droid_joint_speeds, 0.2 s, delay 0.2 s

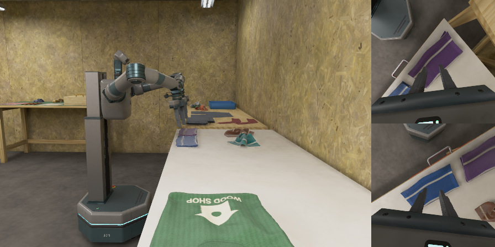R joints 123 56 -123 122 -84 70 -80, 543 -308 919, 16 4 -99, 63 77 13, 40. L joints 104 14 -98 107 93 -84 50, 555 -11 919, 16 4 -99, 66 74 14, 40. Torso joints 601. Base. Camera 586 -2059 1206, -1 99 -16, 100 1 0

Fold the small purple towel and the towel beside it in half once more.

[-0.02, 0.13, -0.04, -0.37, 0.20, 0.14, -1.16, 0.69, -0.02, -0.31, -0.01, -0.44, 0.15, -0.07, 0.42, 0.69, -0.001, 0.000, 0.000, 0.00]
